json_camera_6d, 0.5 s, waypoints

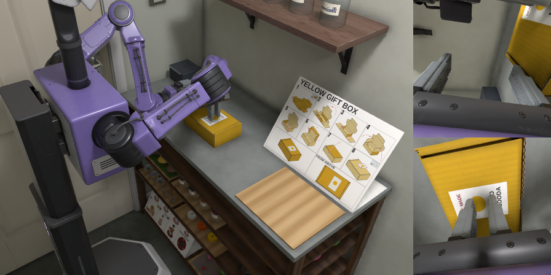R 29 -91 1557, 0 78 62, -79 38 -48, 22. L -58 -177 1572, 78 -27 57, -13 81 57, 94. Base. Camera 980, 1 -78 -62
{"right": {"position": [0.029, -0.091, 1.557], "rotation": [0.612, 0.492, -0.619, -0.791, 0.377, -0.482], "gripper": 0.022}, "left": {"position": [-0.058, -0.177, 1.572], "rotation": [0.615, 0.522, -0.591, -0.135, 0.808, 0.573], "gripper": 0.094}, "base": [0.000, 0.000, 0.000]}

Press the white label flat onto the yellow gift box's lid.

{"right": {"position": [0.028, -0.079, 1.563], "rotation": [0.611, 0.493, -0.619, -0.791, 0.373, -0.485], "gripper": 0.022}, "left": {"position": [-0.078, -0.216, 1.601], "rotation": [0.522, 0.559, -0.644, -0.139, 0.801, 0.582], "gripper": 0.094}, "base": [0.000, 0.000, 0.000]}
